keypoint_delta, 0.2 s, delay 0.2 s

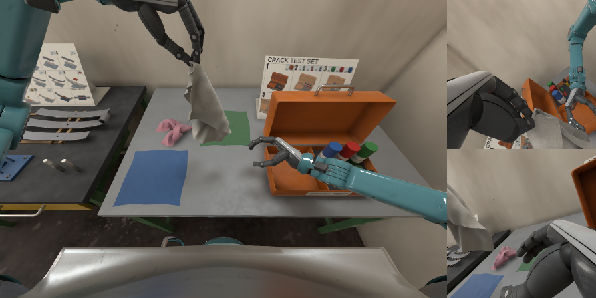R 102 407 271, -94 33 -7, -11 -10 99, 50, tips 15 15 124, 21 79 125, 4 79 125. L -66 135 322, 35 93 4, -93 35 -11, 0, tips 18 -43 123, 22 -57 125, 4 -53 124. Base. Head 0 54. Camera 1399, 0 81 58, 100 0 0

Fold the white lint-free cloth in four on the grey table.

R500503500498497499501498509t500500500i500500500m500500500 L501493510493503488502500481t500480491i498517493m500506497
